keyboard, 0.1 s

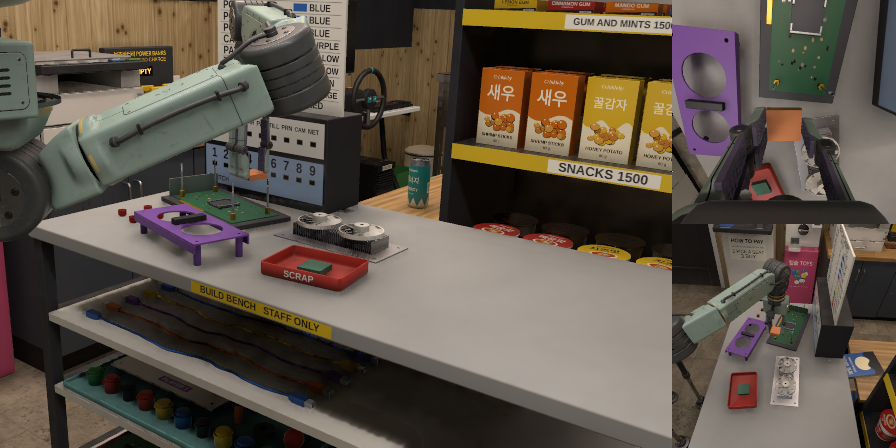R -139 278 1281, 0 100 -1, 72 1 69, 39. Base. Camera 400, 1 29 96, 100 -4 0

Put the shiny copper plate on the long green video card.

> a13 f1 w24 e1 x11
